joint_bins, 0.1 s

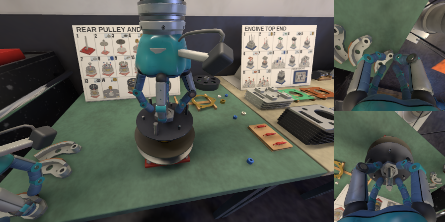R joints 99 31 -95 111 -85 68 -160, 345 -39 134, -1 0 -100, 22 97 0, 44, tips 0 -29 123, 28 0 123, 0 28 123, -28 0 123. L joints 102 46 -132 140 -123 44 9, 246 212 45, -2 0 -100, -37 -93 1, 26, tips 0 19 123, 20 0 123, 0 -20 123, -19 0 123. Torso joints 464. Base. Head -9 38. Camera 162 -14 269, 78 -13 -62, -16 -99 0

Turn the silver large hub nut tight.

127 127 127 127 127 127 128 88 128 128 128 128 128 128 128 128 128 128 128 128 128 128 128 128 128 128 128 53 128 128 128 128 128 128 128 128 128 128 128 128 128 128 128 128 128 128
